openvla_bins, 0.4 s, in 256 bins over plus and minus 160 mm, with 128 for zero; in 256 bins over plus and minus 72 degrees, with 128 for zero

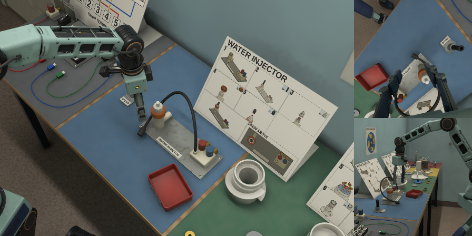R -117 -36 1228, 3 57 82, -24 -79 56, 66. Base. Camera 1149, 0 -59 -81

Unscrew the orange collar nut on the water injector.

149 111 136 128 174 197 123 128 128 128
